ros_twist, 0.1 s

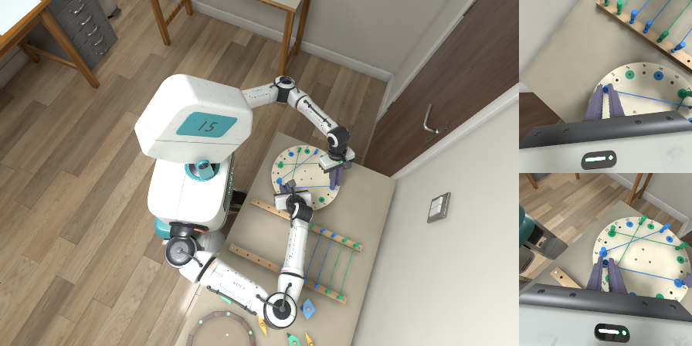R 345 80 68, -17 59 -79, 97 26 -1, 13. L 555 126 67, 23 -32 -92, -87 -50 -4, 13. Base. Camera 235 -307 1184, 0 36 -93, 99 11 5

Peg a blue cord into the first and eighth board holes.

right_twist: {linear: {x: 0.001, y: 0.001, z: -0.060}, angular: {x: 0.00, y: 0.00, z: 0.00}}
right_gripper: {position: 0.000}
left_twist: {linear: {x: -0.002, y: 0.002, z: -0.045}, angular: {x: 0.00, y: 0.00, z: 0.00}}
left_gripper: {position: 0.000}
cmd_vel: {linear: {x: 0.000, y: 0.000}, angular: {z: 0.00}}
